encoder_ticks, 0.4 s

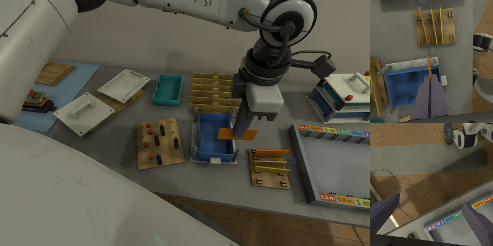R joints 139 88 -116 116 -78 109 -132, 329 -425 218, 0 0 -100, 30 95 0, 128. L joints 108 19 -102 100 -75 81 12, 422 39 145, 0 -1 -100, -91 -42 0, 2. Torso joints 332. Base. Head 29 52. Camera 136 36 494, 54 30 -78, 48 -88 0
3629,3045,725,3372,1162,3293,544,128,3271,2269,887,3181,1198,2972,2184,2,332,0,0,2048,2374,2636

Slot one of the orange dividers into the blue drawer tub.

3629,3045,724,3372,1161,3294,544,128,3266,2361,851,3225,1171,2959,2146,1,332,0,0,2048,2374,2635
